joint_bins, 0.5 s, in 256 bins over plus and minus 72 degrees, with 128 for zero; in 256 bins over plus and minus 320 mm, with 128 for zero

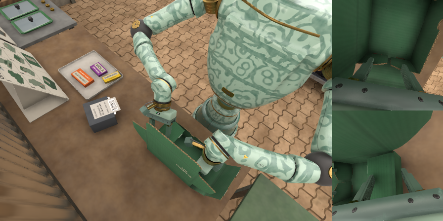R joints 58 40 -77 111 62 -71 85, 478 -93 81, 42 35 -84, 19 -94 -29, 65. L joints 63 27 -72 96 101 -117 12, 458 113 86, 2 1 -100, -100 0 -2, 67. Torso joints 386. Base. Camera 712 98 773, -42 -31 -85, -68 73 7

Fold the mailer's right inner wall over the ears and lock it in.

127 113 120 122 121 94 155 107 128 128 128 128 128 128 128 157 128 128 128 128
